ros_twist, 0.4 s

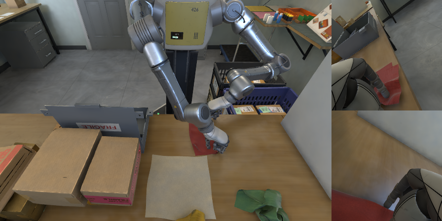R 649 131 21, -1 -4 -100, 27 96 -4, 17, tips 15 27 134, 16 74 136, 7 47 80, -11 43 71. L 456 144 20, 0 -1 -100, -14 99 -1, 18, tips 15 -27 134, 16 -74 135, 7 -47 80, -11 -44 72. Base. Camera 1099 -71 682, -72 -3 -69, -3 100 -1

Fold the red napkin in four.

right_twist: {linear: {x: -0.002, y: 0.001, z: 0.070}, angular: {x: 0.00, y: 0.00, z: 0.00}}
right_gripper: {position: 0.018}
right_thumb: {thumb_x: 0.000, thumb_y: 0.000, thumb_z: 0.000}
right_index: {index_x: 0.000, index_y: 0.000, index_z: 0.000}
right_middle: {middle_x: 0.000, middle_y: 0.000, middle_z: 0.000}
right_ring: {ring_x: 0.000, ring_y: 0.000, ring_z: 0.000}
left_twist: {linear: {x: 0.000, y: -0.001, z: 0.052}, angular: {x: 0.00, y: 0.00, z: 0.00}}
left_gripper: {position: 0.017}
left_thumb: {thumb_x: 0.000, thumb_y: 0.000, thumb_z: 0.000}
left_index: {index_x: 0.000, index_y: 0.000, index_z: 0.000}
left_middle: {middle_x: 0.000, middle_y: 0.000, middle_z: 0.000}
left_ring: {ring_x: 0.000, ring_y: 0.000, ring_z: 0.000}
cmd_vel: {linear: {x: 0.000, y: 0.000}, angular: {z: 0.000}}
